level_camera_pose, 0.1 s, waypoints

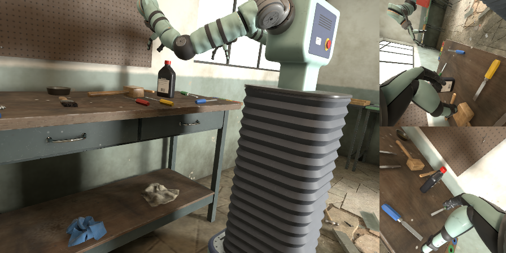R 171 -61 1530, 0 100 -1, -81 0 58, 81, tips 13 -10 103, 18 89 104, 3 90 105. L -176 -66 1271, -32 89 33, -73 -1 -69, 46, tips 12 -10 104, 18 -68 105, 4 -69 105. Base. Camera 1085, 2 23 97, 100 -9 0
R543485633500600499419500558081t500500500i500500500m500500500 L456484568468589533427499431046t500500500i500500500m500500500 B500500500

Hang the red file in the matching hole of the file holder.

R543484630500600500418500558081 L456483566468588534427500431046
